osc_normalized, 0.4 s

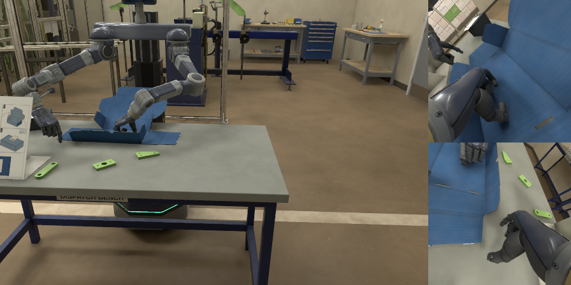R 598 -294 32, -16 -7 -98, 50 85 -15, 51, tips 15 2 125, 15 91 126, 6 44 75, -10 40 66, -21 39 60. L 508 6 -1, -6 0 -100, 19 98 -1, 26, tips 16 -18 106, 16 -75 108, 6 -44 74, -10 -40 66, -21 -39 60. Base. Camera 1939 433 601, -92 -1 -40, -2 100 2

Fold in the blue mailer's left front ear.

[-0.054, 0.265, -0.016, 0.013, 0.005, 0.075, -0.06, 0.000, 0.000, 0.000, 0.000, 0.000, 0.000, 0.000, 0.000, 0.000, 0.000, 0.000, 0.000, 0.000, 0.000, 0.000, 0.000, 0.000, 0.000, 0.000, 0.000, 0.000, 0.33, 0.001, -0.005, 0.007, 0.000, 0.000, 0.000, 0.000, 0.000, 0.000, 0.000, 0.000, 0.000, 0.000, 0.000, 0.000, 0.000, 0.000, 0.000]
